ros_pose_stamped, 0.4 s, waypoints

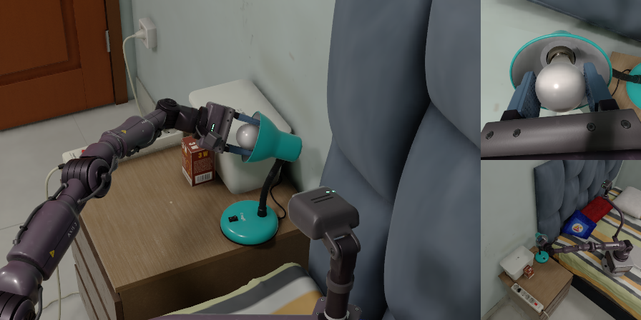R 658 -160 226, 35 -88 -33, -59 7 -80, 55. Camera -603 -583 1260, 73 26 -64, 34 -94 2
pose: {position: {x: 0.6579, y: -0.1596, z: 0.2264}, orientation: {x: 0.367, y: -0.728, z: 0.576, w: 0.051}}
gripper: {position: 0.0548}

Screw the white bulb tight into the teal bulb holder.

pose: {position: {x: 0.6585, y: -0.1602, z: 0.2264}, orientation: {x: 0.311, y: -0.754, z: 0.578, w: 0.008}}
gripper: {position: 0.0698}
